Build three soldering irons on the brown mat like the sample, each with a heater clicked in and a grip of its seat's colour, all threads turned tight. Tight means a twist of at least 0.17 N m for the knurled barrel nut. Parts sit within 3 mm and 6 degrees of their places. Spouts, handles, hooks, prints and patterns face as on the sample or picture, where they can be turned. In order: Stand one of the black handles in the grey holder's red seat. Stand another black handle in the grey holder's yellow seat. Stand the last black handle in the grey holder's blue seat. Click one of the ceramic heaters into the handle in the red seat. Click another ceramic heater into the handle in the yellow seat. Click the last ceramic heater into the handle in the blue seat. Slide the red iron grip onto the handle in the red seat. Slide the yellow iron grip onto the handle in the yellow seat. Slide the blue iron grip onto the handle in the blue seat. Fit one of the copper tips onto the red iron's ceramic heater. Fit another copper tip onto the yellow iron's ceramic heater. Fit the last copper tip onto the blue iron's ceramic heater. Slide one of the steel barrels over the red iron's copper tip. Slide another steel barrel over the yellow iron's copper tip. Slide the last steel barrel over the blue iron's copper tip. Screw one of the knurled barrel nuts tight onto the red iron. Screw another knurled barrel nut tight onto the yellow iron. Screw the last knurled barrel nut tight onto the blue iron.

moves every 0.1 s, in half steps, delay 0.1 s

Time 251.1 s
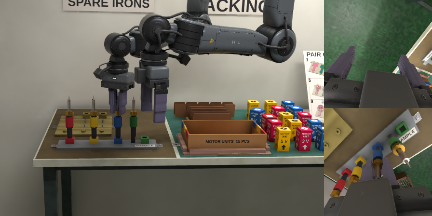C516 R467607603501600500591499460020e530541665 L495586527500600500468500595094e577542564

R500504500500598500500e498492454
R502504500500588500500e500490441
R504504499500572500500
R502504500500542500500
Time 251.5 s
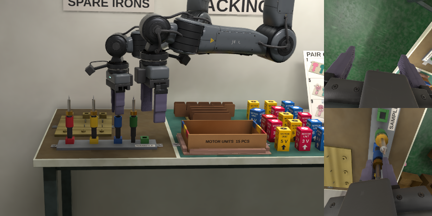C516 R467607603500600500534500406020e530540656 L495586527500600500468500595094e577541564

hold
hold
R502504502500500500512
hold
hold
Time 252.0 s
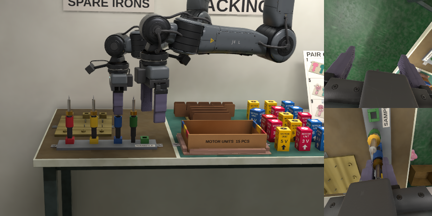C516 R467607603500600500517500401020e529539654 L495586527500600500468500595094e577542564

hold
R502502500
hold
R500498498500494500500
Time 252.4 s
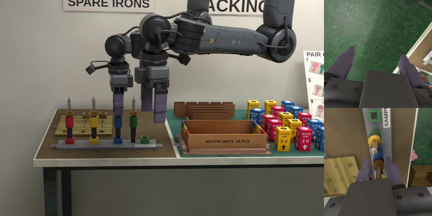C516 R467607603500600500517500401032e530539654 L496586527500600500468500595094e577542564

R500500500500468500500
R500500500500438500500
R500500502500414500500
R500500500500398498500
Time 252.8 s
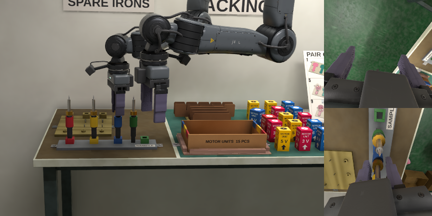C516 R467607603500600500540500408032e529540656 L495586527500600500468500595094e577542564

R500500500500392498500
R500500500498392500500
R500500500498394500500
R502500500500394500500
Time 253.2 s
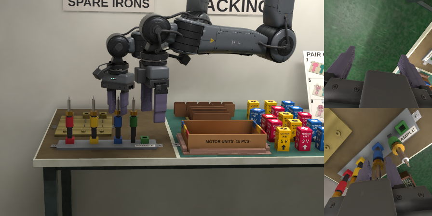C516 R467607603500600500594500465032e530541662 L495586527500600500468500595094e577542564

R500500500500392500500
R500500500498392500500
R500500500498394498500
R498500500500394500500
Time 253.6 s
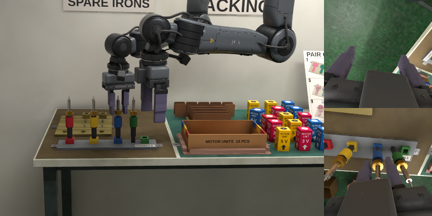C516 R467607603500600501593500536032e530541666 L495586527500600500468500595094e577542564

R498500500500392500500
R500500500500392500500
R502500500500392500500
R500500500500392500500
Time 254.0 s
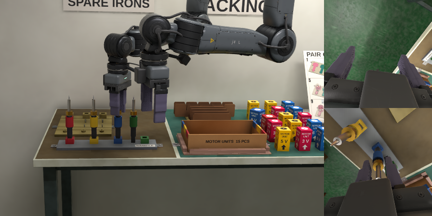C516 R467607603500600501527500596032e530541668 L495586527500600500468500595094e577542564

R498500500500394498500
R498500500500394498500
R500500498500392500500e475498495
R502500500500392500500
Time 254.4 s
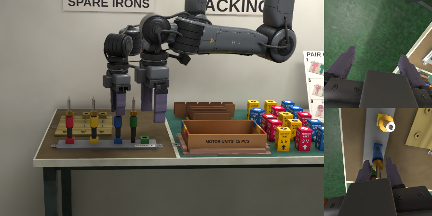C516 R467607603500600500448500585032e527541668 L495586527500600500468500595094e577542564

R500500502500392500500
R500500500500394500500
R500500500500394500500
R500500500500394498500
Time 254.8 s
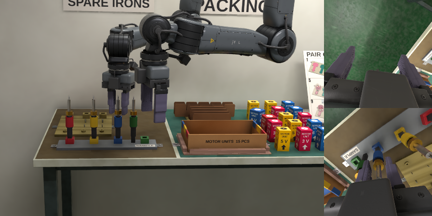C516 R467607603499600500402499519032e521540667 L496586527500600500468500595094e577542564

R500500500502392498500
R500498498500392500500e466490501
R500500500500392500500e486494502
R502502502500392500500e498498498
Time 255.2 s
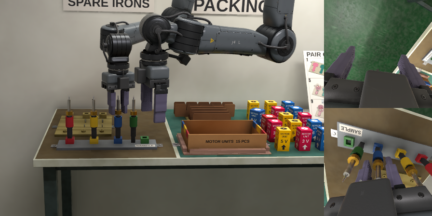C516 R467607603500600500414500449032e513538667 L495586527500600500468500595094e577542564

R500500498500392500500e502500498
R498498498500394500500e502500498
R500500500500394500500e502500498
R500500500500392500500e502502500
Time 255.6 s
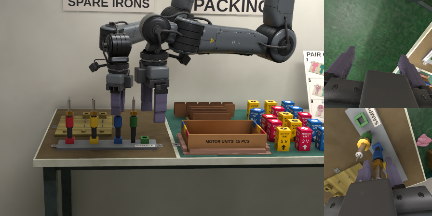C516 R467607603500600500488500401032e513538667 L495586527500600500468500595094e577541564

R502500500500392500500e502500498
R500500500500392500500e502500500
R500500500500392500500e500500500
R500500500500394500500e500500498
